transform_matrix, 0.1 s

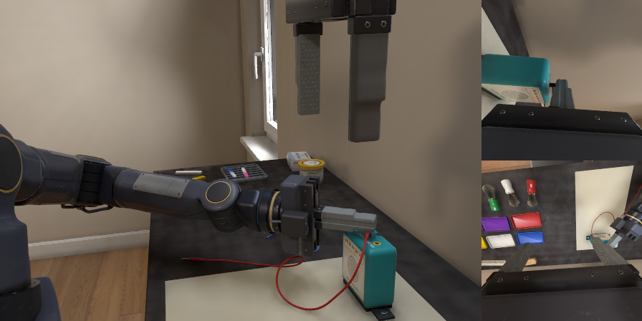R 445 8 315, 0 0 -100, 0 100 0, 110. L 572 190 119, 82 -57 1, -1 0 100, 0. Camera 310 -333 379, 16 95 -28, 98 -18 -5
right matrix: -1.000 -0.001 -0.002 0.445 -0.001 1.000 -0.001 0.008 0.002 -0.001 -1.000 0.315; gripper: 0.110
left matrix: 0.569 -0.012 0.822 0.572 0.822 0.004 -0.569 0.190 0.004 1.000 0.012 0.119; gripper: 0.000

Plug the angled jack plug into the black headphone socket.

right matrix: -1.000 -0.001 -0.001 0.446 -0.001 1.000 -0.001 0.008 0.001 -0.001 -1.000 0.315
left matrix: 0.570 0.002 0.822 0.565 0.822 -0.004 -0.570 0.195 0.002 1.000 -0.004 0.142; gripper: 0.040
